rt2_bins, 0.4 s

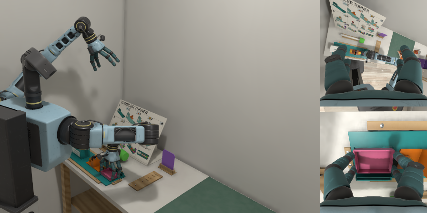R 361 -165 809, -10 3 -99, 30 95 0, 79, tips 19 -47 131, 19 48 131, -19 48 131, -19 -48 131. L 455 -69 1368, 35 -35 -87, -7 -93 35, 112, tips 19 66 131, 19 -66 131, -19 -66 131, -19 66 131. Base. Camera -723 -929 1697, 85 39 -35, 44 -90 7

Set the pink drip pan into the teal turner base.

0 128 128 128 128 128 128 58 128 114 128 128 147 128 128 146 128 128 110 128 128 128 128 128 128 128 0 128 128 128 128 128 128 128 128 128 128 128 128 128 128 128
